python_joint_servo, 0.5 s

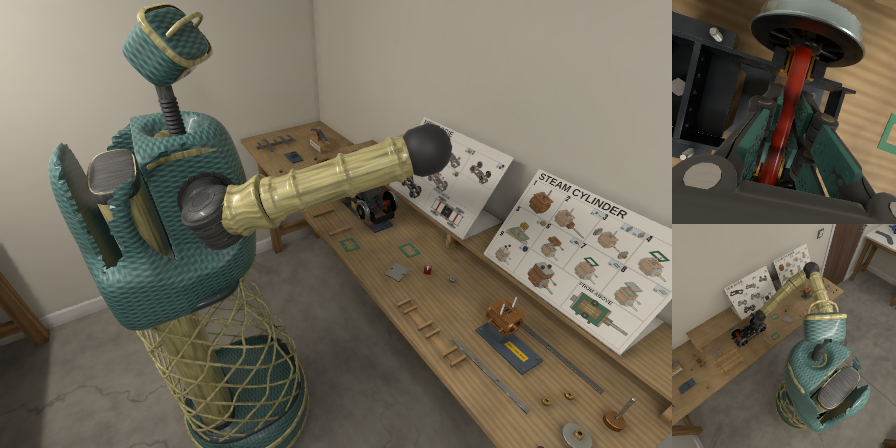R joints 111 28 56 120 -108 -61 -85, 674 -21 80, 36 0 -93, 3 -100 2, 13. Torso joints 725. Base. Camera 15 -1011 883, 35 72 -60, 89 -46 -4
arm.servo_j([1.945, 0.482, 0.980, 2.097, -1.889, -1.073, -1.476])
arm.gripper.move(0.013)
torso.move(0.725)
base.move(0.000, 0.000, 0.000)

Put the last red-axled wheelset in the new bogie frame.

arm.servo_j([1.938, 0.477, 0.971, 2.096, -1.904, -1.066, -1.464])
arm.gripper.move(0.000)
